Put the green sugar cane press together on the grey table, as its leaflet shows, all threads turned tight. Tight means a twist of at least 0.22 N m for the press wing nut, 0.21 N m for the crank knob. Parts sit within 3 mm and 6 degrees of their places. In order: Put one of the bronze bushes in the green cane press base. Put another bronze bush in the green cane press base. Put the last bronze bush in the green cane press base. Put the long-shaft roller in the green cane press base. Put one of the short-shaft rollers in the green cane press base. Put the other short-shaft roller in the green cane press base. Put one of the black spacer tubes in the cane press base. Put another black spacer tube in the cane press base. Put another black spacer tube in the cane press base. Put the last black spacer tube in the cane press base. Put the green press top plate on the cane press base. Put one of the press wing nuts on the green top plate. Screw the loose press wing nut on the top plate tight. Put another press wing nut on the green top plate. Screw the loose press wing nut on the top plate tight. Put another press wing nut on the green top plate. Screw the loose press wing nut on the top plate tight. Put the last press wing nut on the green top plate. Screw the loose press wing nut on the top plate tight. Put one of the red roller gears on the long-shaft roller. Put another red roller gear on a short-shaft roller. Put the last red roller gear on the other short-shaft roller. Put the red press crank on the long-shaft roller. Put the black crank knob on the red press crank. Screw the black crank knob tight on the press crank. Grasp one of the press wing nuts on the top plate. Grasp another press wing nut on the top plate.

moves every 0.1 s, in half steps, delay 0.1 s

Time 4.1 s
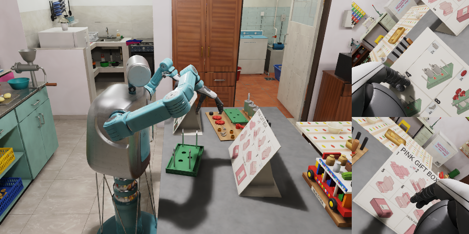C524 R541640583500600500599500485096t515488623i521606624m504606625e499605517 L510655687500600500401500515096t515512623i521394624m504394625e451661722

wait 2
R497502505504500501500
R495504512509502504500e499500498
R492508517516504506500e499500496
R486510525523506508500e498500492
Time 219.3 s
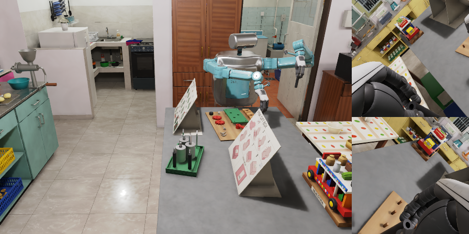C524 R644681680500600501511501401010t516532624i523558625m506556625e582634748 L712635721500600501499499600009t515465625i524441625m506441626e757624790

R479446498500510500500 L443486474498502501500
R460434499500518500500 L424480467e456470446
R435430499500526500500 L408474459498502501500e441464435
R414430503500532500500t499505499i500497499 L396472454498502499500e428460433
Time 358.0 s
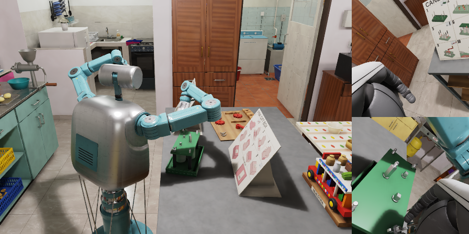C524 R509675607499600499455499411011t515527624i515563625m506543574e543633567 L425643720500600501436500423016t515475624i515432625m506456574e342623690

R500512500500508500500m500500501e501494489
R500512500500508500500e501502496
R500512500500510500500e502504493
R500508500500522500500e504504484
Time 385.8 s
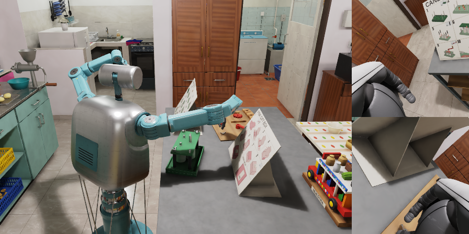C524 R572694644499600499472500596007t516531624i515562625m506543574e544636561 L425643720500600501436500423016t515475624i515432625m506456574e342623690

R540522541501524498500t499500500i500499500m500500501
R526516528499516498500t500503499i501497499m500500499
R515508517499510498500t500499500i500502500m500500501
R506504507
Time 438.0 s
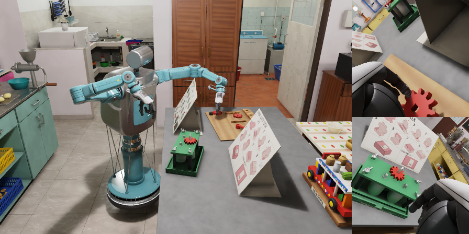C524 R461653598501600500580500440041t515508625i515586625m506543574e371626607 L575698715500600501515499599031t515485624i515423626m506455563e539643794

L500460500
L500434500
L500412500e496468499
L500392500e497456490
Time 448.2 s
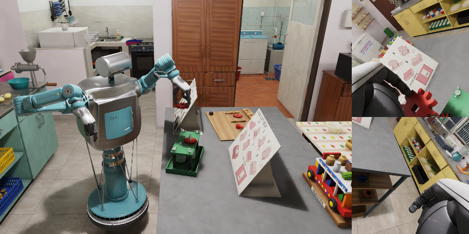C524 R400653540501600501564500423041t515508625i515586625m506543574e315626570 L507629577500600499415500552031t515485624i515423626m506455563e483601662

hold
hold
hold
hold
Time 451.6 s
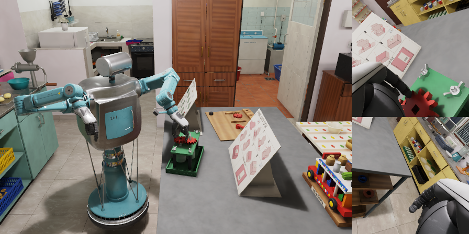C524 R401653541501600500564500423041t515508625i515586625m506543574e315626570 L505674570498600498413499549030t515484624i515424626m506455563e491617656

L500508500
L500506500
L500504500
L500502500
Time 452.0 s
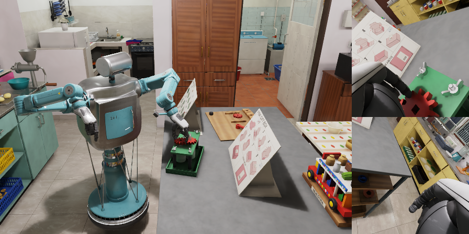C524 R401653541501600500564500423041t515508625i515586625m506543574e315626570 L505675570498600498413499549030t515484624i515424626m506455563e491618656

L498502501500496500500
L498502501500492500500
L500502500500496500500
L500502500500510500500
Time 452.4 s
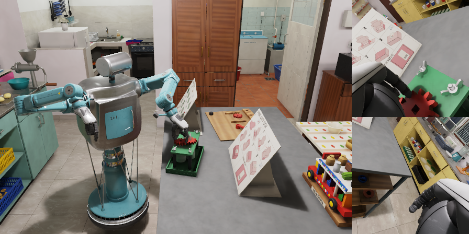C524 R401653541501600500564500423041t515508625i515586625m506543574e315626570 L504676570498600498411499546030t515484624i515424626m506455563e491619655

L501502502500512500500
L501500502500500500500
L500500500500492500500
L500502500500496500500
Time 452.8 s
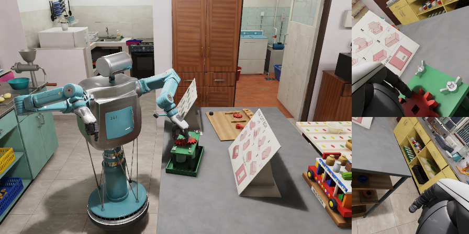C524 R401653541501600500564500423041t515508625i515586625m506543574e315626570 L505677570498600498413499549030t515484624i515424626m506455563e492619656

L500504500
L500506500
L498506501
L498508501
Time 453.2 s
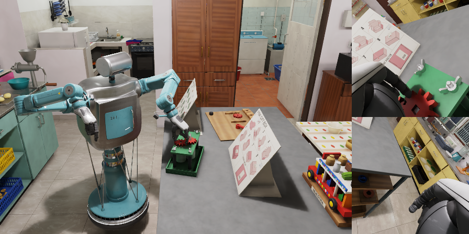C524 R401653541501600500564500423041t515508625i515586625m506543574e315626570 L505678570498600498412499548030t515484624i515424626m506455563e492619656

L500506500
hold
hold
Lt501484498i501516497
hold
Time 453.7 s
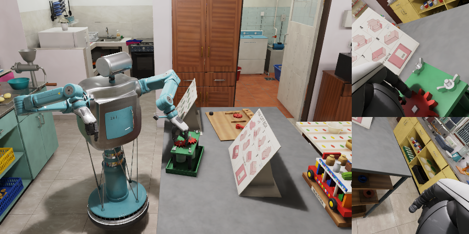C524 R401653541501600500564500423041t515508625i515586625m506543574e315626570 L505679570498600498412499548030t515484624i515424626m506455563e492620655

L500500500t501486498i501514497
Lt501494499i501506499m500501504
Lt501503500i501495500m500502508
Lt500507500i500491500m500501507
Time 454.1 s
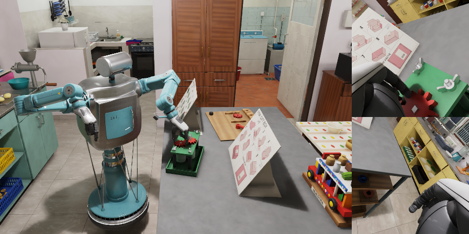C524 R401653541501600500564500423041t515508625i515586625m506543574e315626570 L505679570498600498412499548030t515485624i515423626m506456565e492620655

Lt500508500i500490500m500500506
Lt500507500i500492500m500499505
Lt500503500i500497500
Li500501500
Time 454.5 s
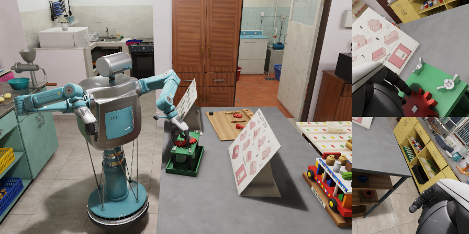C524 R401653541501600500564500423041t515508625i515586625m506543574e315626570 L505679570498600498412499548043t515492625i515413626m506457573e492620655

Lt500499500
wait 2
L500482500
L500462500
L502438501e491472511
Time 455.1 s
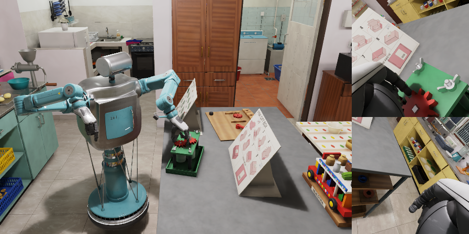C524 R401653541501600500564500423041t515508625i515586625m506543574e315626570 L505678570498600498412499548042t515492625i515415626m506456574e492620656

L507422509501502502500e492464515
L521418532500506500500
L536422556500508500500t500504500i500496500
L550430575500510500500
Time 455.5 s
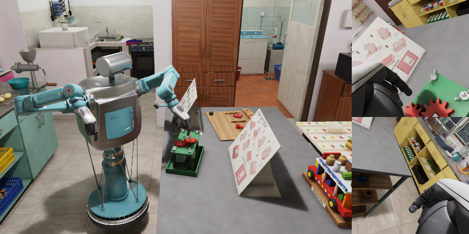C524 R400653541501600500564500423041t515508625i515586625m506543574e315626570 L507663573498600498413499550042t515492625i515415626m506456574e492613660

L554438585500512500500
L554444585502514499500e541476590
L554444585502512499500e532480587
L555442586502512501500e530490585
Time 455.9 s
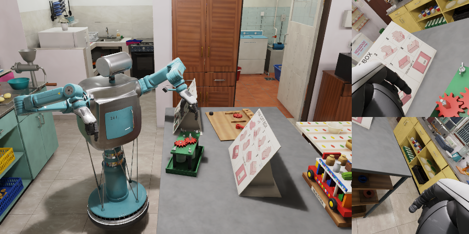C524 R401653541501600500564500423041t515508625i515586625m506543574e315626570 L518649590499600498418500557047t515496625i515411626m506456574e502606679

L557442586502512501500e525496582
L557444586502512499500
L554444585500512500500
L554444585500512500500
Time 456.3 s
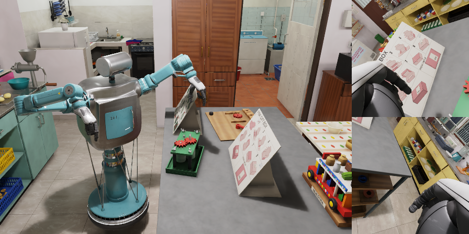C524 R401653541501600500564500423041t515508625i515586625m506543574e315626570 L530636609498600499424499565047t515496625i515411626m506456574e507605697

L554444585502512499500
L554442585502512499500e501500548
L554442585502512499500e497498542
L554444585502512499500e498500532
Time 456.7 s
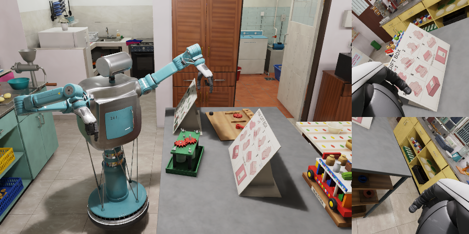C524 R401653541501600500564500423041t515508625i515586625m506543574e315626570 L542624627498600499430499571047t515496625i515411626m506456574e509606709

L553452581500512500500e498498523
L540482562500510500500
L528514540501506498500
L514528519
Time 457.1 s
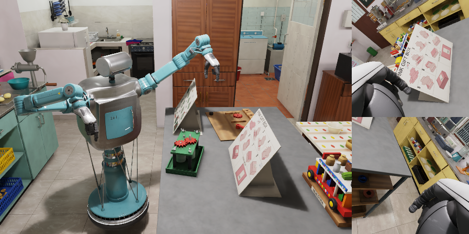C524 R401653541501600500564500423041t515508625i515586625m506543574e315626570 L552615644498600499436500577047t515496625i515411626m506456574e509607716

L504526507
L500514500
hold
hold
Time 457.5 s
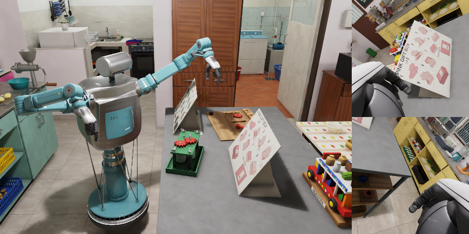C524 R401653541501600500564500423041t515508625i515586625m506543574e315626570 L554620647499600500437500578047t515496625i515411626m506456574e511610719

hold
B499501500
B497505500
B492513500
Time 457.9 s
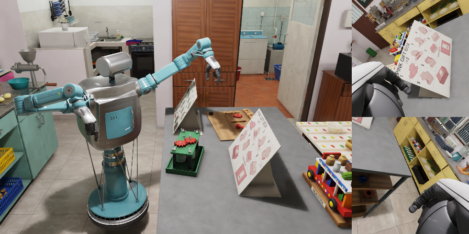C524 R401653541501600500564500423041t515508625i515586625m506543574e315626570 L554620647499600500437500578047t515496625i515411626m506456574e511610719

L501502504 B486523500
B480532499
L502500506 B475539499
B471545500
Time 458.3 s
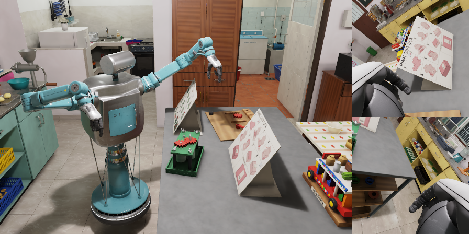C524 R405653554501600500564500423041t515508625i515586625m506543574e319626581 L558620659499600500437500578047t515496625i515411626m506456574e514610730

B468550500
B466553499
B465554499
B466554499
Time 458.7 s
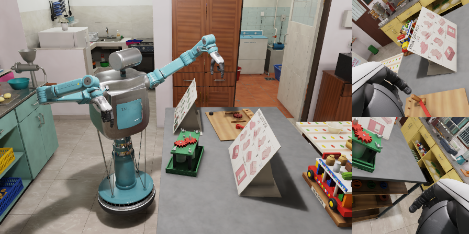C524 R413653580501600500564500423041t515508625i515586625m506543574e326626606 L566620685499600500437500578047t515496625i515411626m506456574e522610754

B467552499
B470548499
B473543500
B477536500
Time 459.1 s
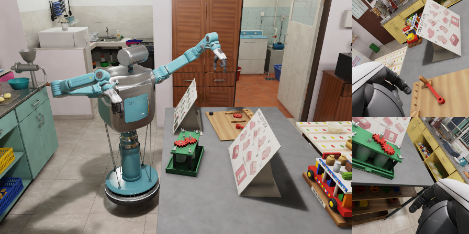C524 R420653605501600500564499423041t515508625i515586625m506543574e334626632 L574620711499600500438500578047t515496625i515411626m506456574e531610780

B482529500
B487520499
B493511500
hold
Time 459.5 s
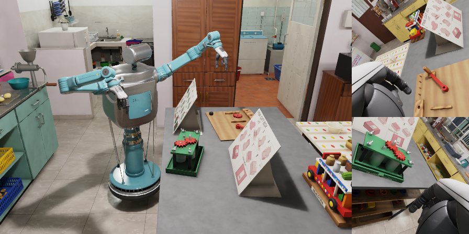C524 R425653619501600500564499423041t515508625i515586625m506543574e339626648 L579620724499600500438500578047t515496625i515411626m506456574e536610796

hold
hold
hold
hold
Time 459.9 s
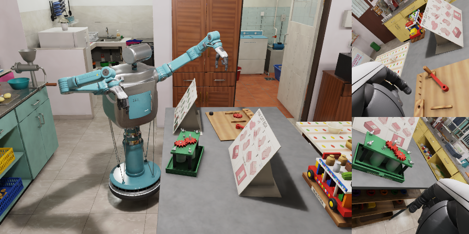C524 R425653618501600500564500423041t515508625i515586625m506543574e339626648 L578620723499600500438500578047t515496625i515411626m506456574e536610796

hold
hold
L506516500
L516536500
L527558499
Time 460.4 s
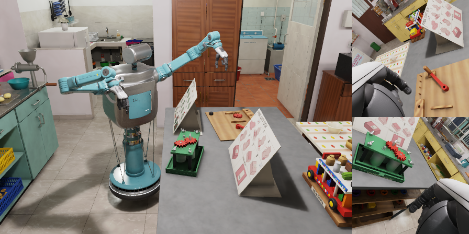C524 R425653618501600500564500423041t515508625i515586625m506543574e339626648 L579621724499600500438500578047t515496625i515411626m506456574e536611797

L533572499
L539588500
L545600498e514538513
L549604497500502500500
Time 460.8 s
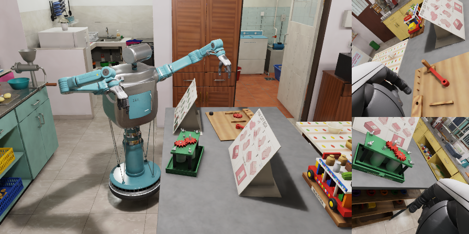C524 R425653619501600500564500423041t515508625i515586625m506543574e339626648 L586636724499600500438499578047t515496625i515411626m506456574e540618799

L548604499
L548606499
L548606499
L548604499
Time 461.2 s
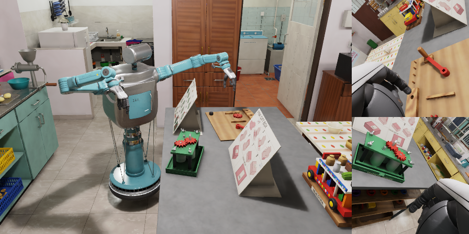C524 R425653619501600500564500423041t515508625i515586625m506543574e339626648 L596659723499600500438499579047t515496625i515411626m506456574e543627800

L547604497e509534481
L547602497499502498500e508530475
L545598498
L539584498
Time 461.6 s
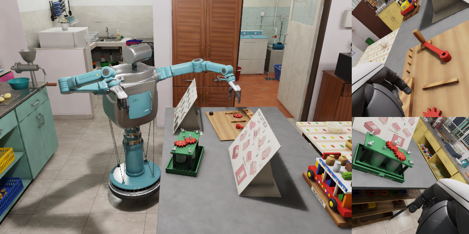C524 R425653618501600500564500423041t515508625i515586625m506543574e339626648 L607682723499600500439499579047t515496625i515411626m506456574e545635796

L531568500
L520546499
L513528501
L506512500
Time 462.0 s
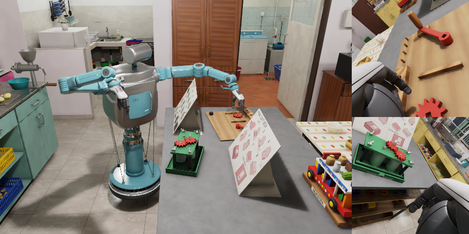C524 R425653618501600500564500423041t515508625i515586625m506543574e339626648 L613697723499600500439499579047t515496625i515411626m506456574e546642789

hold
hold
hold
hold
L499516498
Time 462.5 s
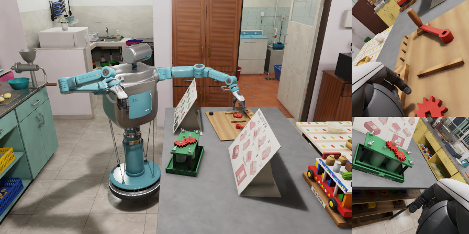C524 R425653618501600500564500423041t515508625i515586625m506543574e339626648 L614698723500600500439500579047t515496625i515411626m506456574e546643788

L499534496
L499538496
L499534498
L498524501
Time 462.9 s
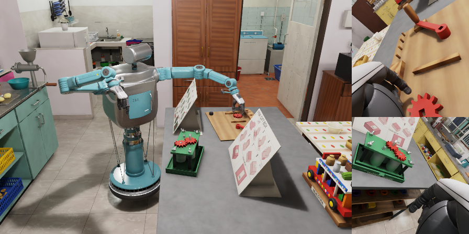C524 R425653618501600500564500423041t515508625i515586625m506543574e339626648 L614704722500600500439500579047t515496625i515411626m506456574e547645787

L500516500
L500510500
hold
hold
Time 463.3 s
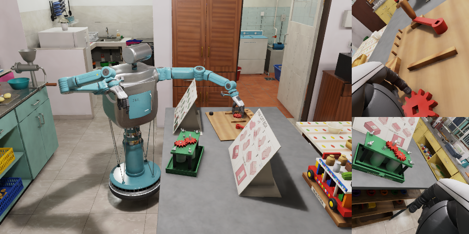C524 R425653619501600500564500423041t515508625i515586625m506543574e339626648 L614708722500600500439500579047t515496625i515411626m506456574e547647787

Lt500498500i500501500
Lt500496500i500503500
hold
Lt500496500i500503500
Lt500496500i500503500
Li500504500
Lt500497500
Lt500497500i500504500
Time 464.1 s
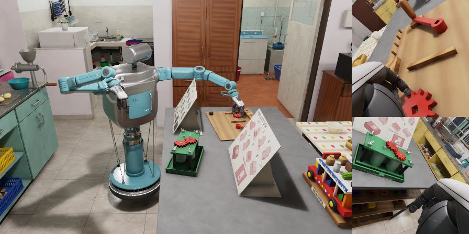C524 R425653618501600500564500423041t515508625i515586625m506543574e339626648 L614708722500600500439500579039t515490625i515416626m506456574e547647787

Lt500497500i500504500
Lt500501500i500504500
Lt500501500i500501500
Lt500495499i500505499m500500499
Lt501489499i501510499m500500497
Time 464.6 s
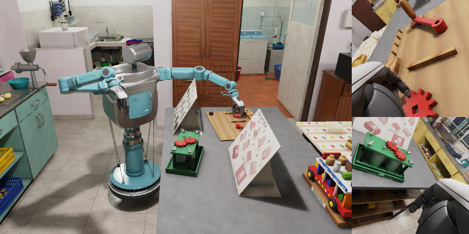C524 R425653618501600500564500423041t515508625i515586625m506543574e339626648 L614708722500600500439500579035t515488624i515420625m506456574e547647787

Lt501487499i501513499
Lm500500497
L500496500t501486498i501514498m500500497
L500490500t501486498m500500497
L500478500m500500497
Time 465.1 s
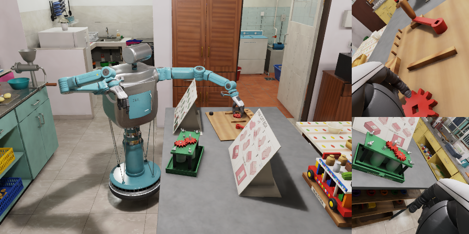C524 R425653618501600500564500423041t515508625i515586625m506543574e339626648 L614708722499600500439500579031t515486624i515423626m506456570e547647787

L500470500
L500466500t501486498i502514498m500500497e502480499
L500464500
L499470498
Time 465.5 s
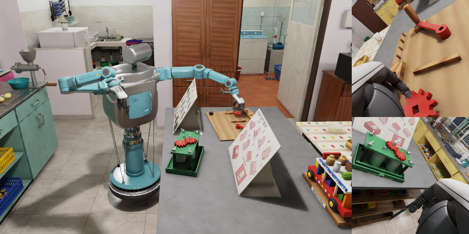C524 R425653619501600500564500423041t515508625i515586625m506543574e339626648 L614702722500600500439500579030t515484624i515424625m506456567e547644788

L500480500m500500497
L500490500
hold
hold
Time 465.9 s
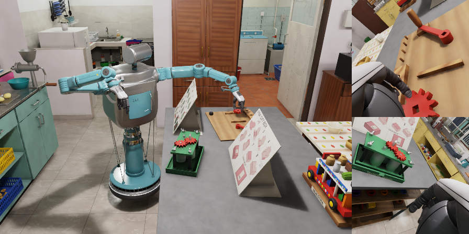C524 R425653618501600500564500423041t515508625i515586625m506543574e339626648 L614698722500600500439500579030t515485624i516424626m506456563e546642788

L500498500
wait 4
L499480498
L500458500
L500432500
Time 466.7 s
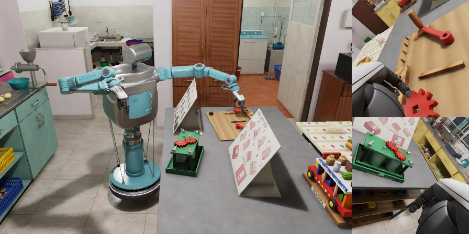C524 R425653618501600500564500423041t515508625i515586625m506543574e339626648 L614696722500600500439500579030t515485624i516424626m506456563e546642788

L498416501
L488398493e493454498
L475392484500498500500e493446498
L450402468500494500500e488448508
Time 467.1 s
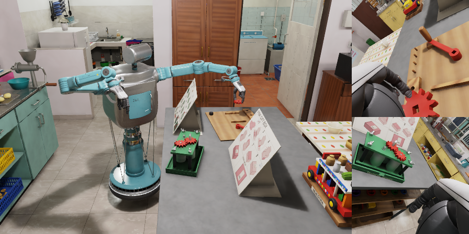C524 R425653618501600500564500423041t515508625i515586625m506543574e339626648 L613677721500600500439500579030t515485624i516424626m506456563e546635788

L428418456501490502500
L417426448501490502500
L415428447500490500500
L413428449500490500500
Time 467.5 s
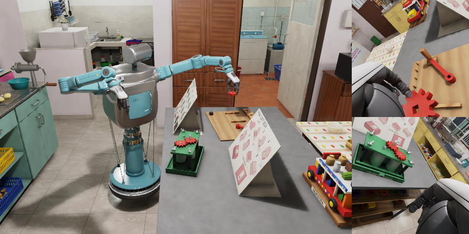C524 R425653618501600500564500423041t515508625i515586625m506543574e339626648 L597659711499600500434500575030t515485624i516424626m506456563e543625789

L413428449501490502500e480450479
L415428447501492502500e475446470
L415428447500492500500e473450464
L415428449500490500500e470452459
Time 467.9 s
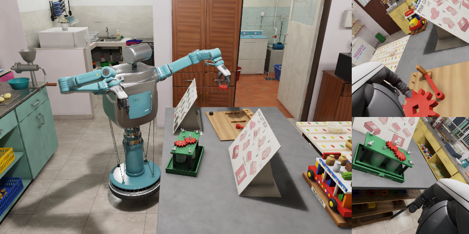C524 R425653618501600500564500423041t515508625i515586625m506543574e339626648 L579643700499600500429499570030t515485624i516424626m506456563e539614785

L415426449500490500500e464450454
L415426449501490502500e458450445
L415428449499490502500e453452442
L415430447498490501500
